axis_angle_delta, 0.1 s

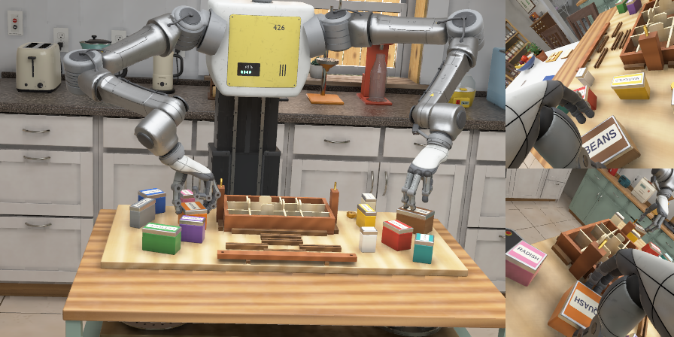R 579 -250 71, 0 0 -100, -17 99 0, 55, tips 12 11 134, 26 82 136, 7 83 136, -11 43 71. L 629 321 99, 0 0 -100, -69 72 0, 68, tips 12 -8 134, 26 -93 135, 7 -93 135, -11 -43 71. Base. Camera 2474 -485 715, -94 19 -27, 18 98 5

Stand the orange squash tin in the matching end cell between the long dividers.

right position: 0.0 0.0 0.0; gripper: 3.9; thumb: 0.2 2.3 -0.3; index: -0.1 -0.2 -0.1; middle: -0.1 -0.3 -0.2; ring: 0.0 0.0 -0.3
left position: 0.0 0.0 0.0; gripper: 6.8; thumb: 0.0 0.0 0.0; index: 0.0 0.0 0.0; middle: 0.0 0.0 0.0; ring: 0.0 0.0 0.0
base: 0.0 0.0 0.0
